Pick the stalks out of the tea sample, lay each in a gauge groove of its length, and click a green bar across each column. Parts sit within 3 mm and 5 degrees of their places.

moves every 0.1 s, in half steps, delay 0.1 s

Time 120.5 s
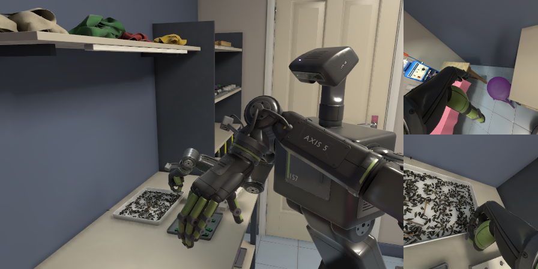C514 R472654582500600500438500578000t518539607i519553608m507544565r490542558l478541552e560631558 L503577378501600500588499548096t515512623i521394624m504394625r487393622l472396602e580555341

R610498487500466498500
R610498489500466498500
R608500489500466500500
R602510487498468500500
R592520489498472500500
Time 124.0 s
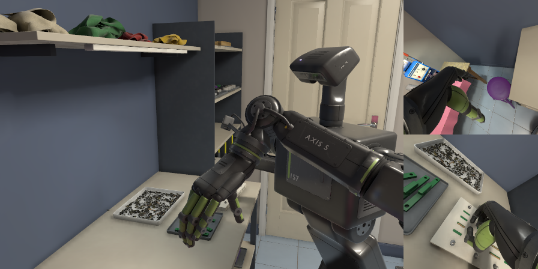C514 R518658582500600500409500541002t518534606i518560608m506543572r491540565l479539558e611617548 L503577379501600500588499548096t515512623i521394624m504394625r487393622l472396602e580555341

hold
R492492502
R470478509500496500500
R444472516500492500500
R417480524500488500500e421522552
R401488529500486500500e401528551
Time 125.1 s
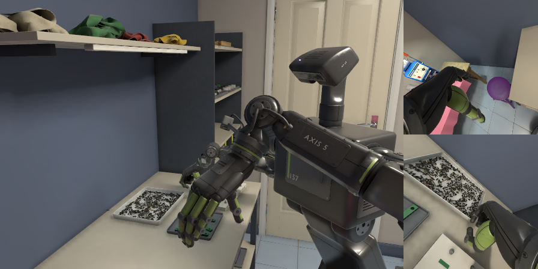C514 R484654592500600499403501525003t518533606i518561608m506543574r491540566l479539559e579619568 L503577379501600500588499548096t515512623i521394624m504394625r487393622l472396602e580555341

R399498527502484502500
R401502527502486502500
R403508527502486502500
R413524525500488500500
R431532520500490500500
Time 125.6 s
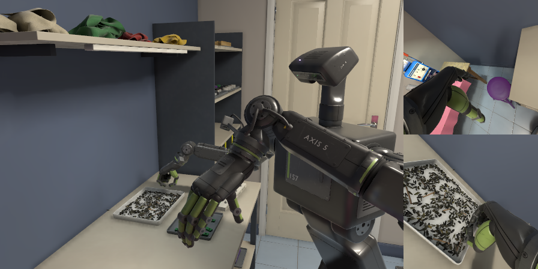C514 R456655599500600500401500511003t518533606i518561608m506543574r491540566l479539559e551612575 L503577379501600500588499548096t515512623i521394624m504394625r487393622l472396602e580555341

R452532513502494502500
R474524507502496502500
R492512502
hold
hold
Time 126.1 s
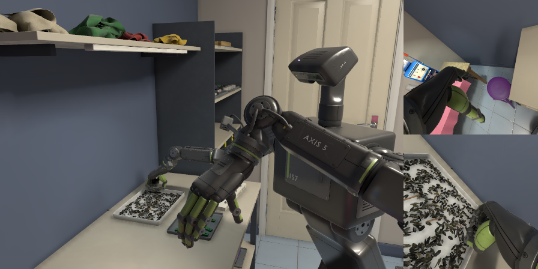C514 R444661603501600500400501505003t518533606i518561608m506543574r491540566l479539559e536608573 L503577378501600500588499548096t515512623i521394624m504394625r487393622l472396602e580555341

hold
hold
R504508484500496502500
R505518472500492502500
R505522472500492502500
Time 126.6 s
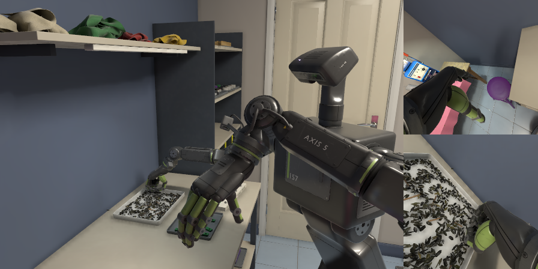C514 R444663602500600500400500504003t518533606i518561608m506543574r491540566l479539559e536609573 L503577379501600500588499548096t515512623i521394624m504394625r487393622l472396602e580555341

R503520478
R502516486
R502510492
R504506496
hold
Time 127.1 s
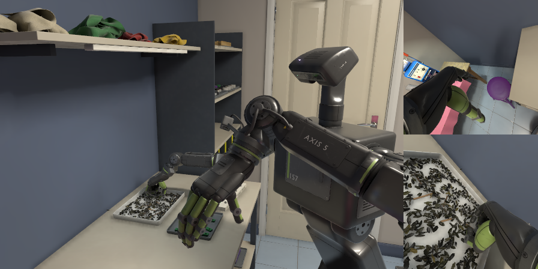C514 R444668597499600500400499501003t518533606i518560608m506543574r491540566l479539559e538613571 L503577378501600500588499548096t515512623i521394624m504394625r487393622l472396602e580555341

hold
Rt500505500i500495500
hold
hold
Ri501495500
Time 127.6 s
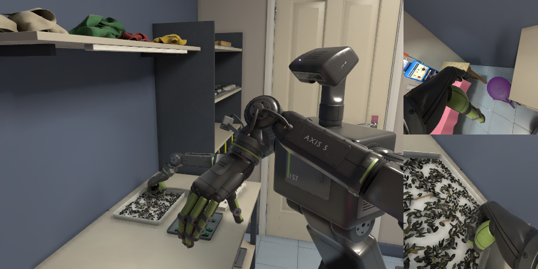C514 R444668597499600500400499501000t518537606i518558608m506543574r491540566l479539559e538613571 L503577378501600500588499548096t515512623i521394624m504394625r487393622l472396602e580555341

hold
Rt500501500i501495500
Rt500503500i500495500
hold
Rt500500499i500498499
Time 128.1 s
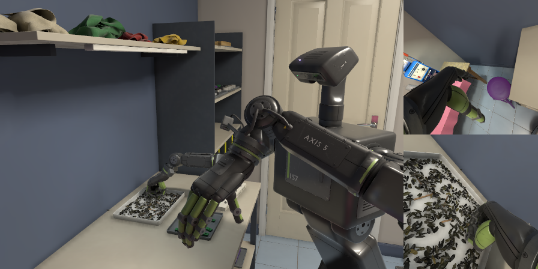C514 R443668597498600500400498501000t518539606i519554608m506543574r491540566l479539559e538613571 L503577378501600500588499548096t515512623i521394624m504394625r487393622l472396602e580555341

Rt501504498i501496498m500500498r499500498l500500498
Rm500500497r500500497
R506496500t500504498m500500497r500500497l501500497
R506486500m500500497r500500497
R504468500m500500497r500500497l501501498
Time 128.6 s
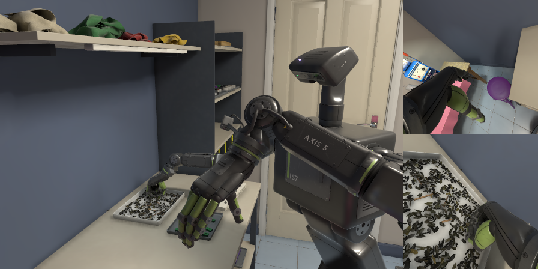C514 R444668597499600500400499501000t518539607i519553608m506543571r490540563l479539557e538613571 L503577379501600500588499548096t515512623i521394624m504394625r487393622l472396602e580555341

R502454500m500500497r500500497l500500498
R504464500
Rm500500497r500501498l500501498
hold
hold
